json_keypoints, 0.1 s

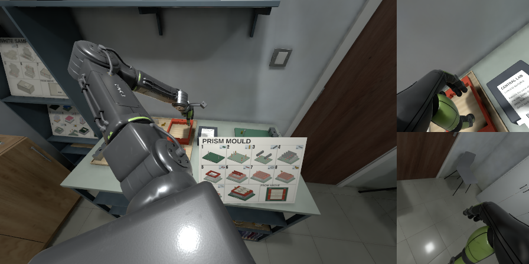R 330 -380 1210, 0 0 -100, 100 1 0, 96, tips 15 -12 123, 21 106 124, 4 106 125, -13 107 122, -28 104 102. L 254 652 952, 1 2 -100, -53 -85 -2, 44, tips 15 -18 124, 23 -76 126, 6 -76 126, -10 -40 66, -21 -39 59. Base. Head 66 43. Camera 50 75 1430, 30 67 -68, 91 -41 0
{"right": {"points": [329.8, -380.5, 1330.1, 272.2, -380.7, 1209.9, 388.2, -379.9, 1210.3], "thumb": [15.0, -12.1, 123.1], "index": [21.1, 105.7, 124.2], "middle": [4.0, 106.3, 125.3], "ring": [-12.5, 106.7, 121.6], "little": [-28.1, 104.4, 102.2]}, "left": {"points": [253.3, 649.6, 1072.2, 237.2, 624.7, 951.7, 270.7, 678.6, 952.8], "thumb": [14.8, -17.7, 124.4], "index": [23.4, -76.4, 125.7], "middle": [6.5, -76.1, 125.7], "ring": [-10.0, -40.4, 65.7], "little": [-21.5, -38.9, 59.2]}, "base": [0.0, 0.0, 0.000], "head": [1.150, 0.752]}

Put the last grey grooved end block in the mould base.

{"right": {"points": [336.7, -383.8, 1327.3, 278.8, -383.8, 1207.2, 394.8, -382.9, 1207.3], "thumb": [14.9, -12.0, 123.1]}, "left": {"points": [258.8, 647.1, 1072.7, 241.9, 622.6, 952.2, 275.4, 676.8, 953.3], "thumb": [14.7, -17.8, 124.4], "index": [23.4, -76.2, 125.7], "middle": [6.5, -76.9, 125.6], "ring": [-10.0, -40.4, 65.8], "little": [-20.9, -38.7, 59.4]}, "base": [-19.6, 18.6, 0.049]}
